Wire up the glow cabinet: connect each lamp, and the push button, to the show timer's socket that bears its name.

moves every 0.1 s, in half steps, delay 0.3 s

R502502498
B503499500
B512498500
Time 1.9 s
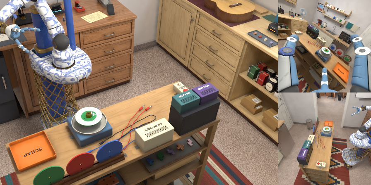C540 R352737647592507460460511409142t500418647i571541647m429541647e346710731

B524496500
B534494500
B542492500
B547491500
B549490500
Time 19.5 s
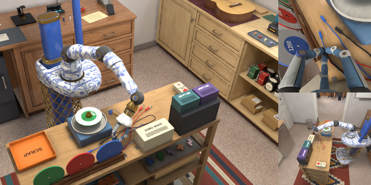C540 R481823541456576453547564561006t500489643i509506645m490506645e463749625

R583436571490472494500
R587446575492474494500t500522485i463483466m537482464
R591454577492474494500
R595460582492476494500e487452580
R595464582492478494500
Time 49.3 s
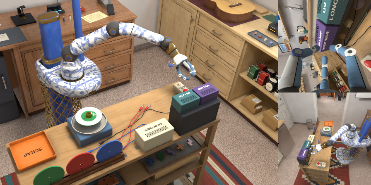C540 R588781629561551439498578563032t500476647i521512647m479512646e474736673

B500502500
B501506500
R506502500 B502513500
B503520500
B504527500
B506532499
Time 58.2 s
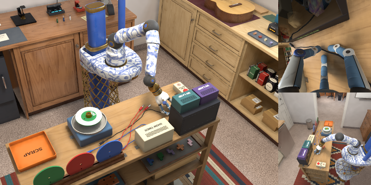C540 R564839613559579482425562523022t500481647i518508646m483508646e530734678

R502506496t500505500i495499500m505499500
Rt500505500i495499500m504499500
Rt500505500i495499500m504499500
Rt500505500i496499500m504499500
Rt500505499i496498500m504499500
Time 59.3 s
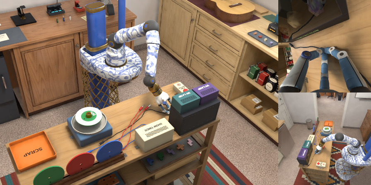C540 R564839613559579482425562523000t500493648i507503647m493504647e530734678

hold
hold
hold
R502504496
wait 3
R502500498
R502496498
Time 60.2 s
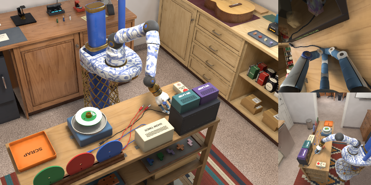C540 R564840613559579482425562523000t500494647i505504646m495504646e530734678

R496486502
R488478508e482458530
R478470516
R472468524
R466472525
R462478529
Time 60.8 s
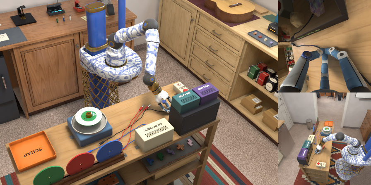C540 R562836614559579482425562523000t500494647i505504646m494504646e528730681

R460486529
R455490531t500512494i487492492m513492492
R455492533t500505497i496498497m504498497
R455494533t500504498i497498498m503498498
R455496533e460460529
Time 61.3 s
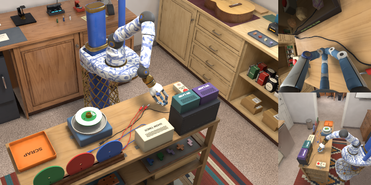C540 R551829622559579482425562523000t500494647i505504646m494504646e521721686

R455498533t500504498m504498498
R455502533
R453508533
R455512531i496498498
R455516531
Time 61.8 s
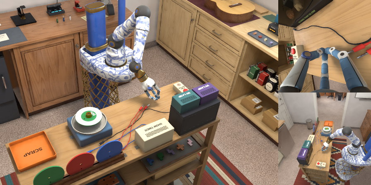C540 R541827631559579481425562523000t500494647i507505647m493505647e516716689

R457518531
R462522529
R468532521
R478540512e508514480
R488534504
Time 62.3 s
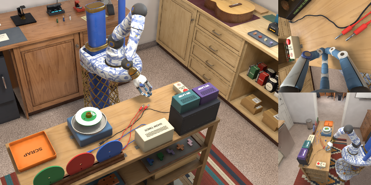C540 R527829642559579482425562523000t500494647i507505647m493505647e511713689

R494522502
hold
R500506498
hold
hold
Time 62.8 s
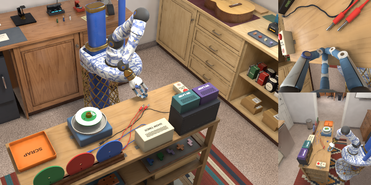C540 R523836645559579482425562523000t500494647i507505647m493505647e515718683

hold
hold
R510498492t500502498i497499498m502498498
R522490484t500495499i503502499m497502499
R543480469t500487499i510506500m490505500
R561472453t500486500i512507501m489507501
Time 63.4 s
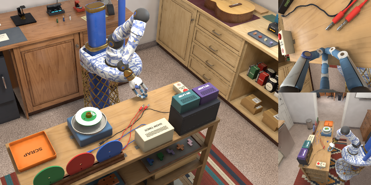C540 R523836644559579482425562523000t500494647i507505647m493505647e515718684

R571470443i509505501m491505501
R573474441
R575486439i501500500m499500500
R577498435e520512502
R577506433e526520496
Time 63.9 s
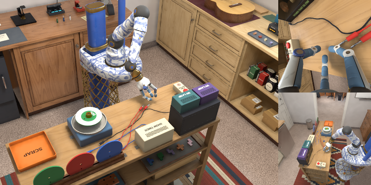C540 R538829633559579482424561523027t500479647i518512647m482511647e516716688

R577510433t500501500i500499500
R569518439
R559526447
R539532463
R520534478
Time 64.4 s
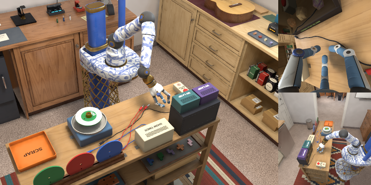C540 R556830619558579483424561523026t500479647i518511647m482511647e524723685

R508532490
R504524494
R502518498
R502512498
hold
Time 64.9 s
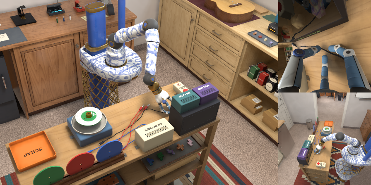C540 R563837612559579482424561523026t500479647i518511647m482511647e529733679

hold
R502508496
R502510496i499500500
hold
hold
Ri500502500
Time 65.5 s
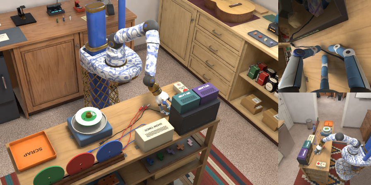C540 R563839613559579482425562523025t500479647i518509647m482509646e530734678

Ri500503500
Rt500503500i497501500m502501501
Rt500505500i496499501m504499501
R502504496t500505500
Rt500505500i496499500m504499500
R502506496t500505500i495498500m505499500
Rt500505500i495498500m505498500
Rt500505500i496498500m504498500
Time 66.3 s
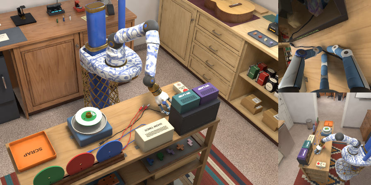C540 R563839613559579482425562523015t500484647i514507647m486507647e530734678

Rt500505500i495498500m504498500
Rt500505500i495498500m505498500
Rt500505500i495498500
Rt500506500i495497500m505497500
Rt500507499i494497499m506497499
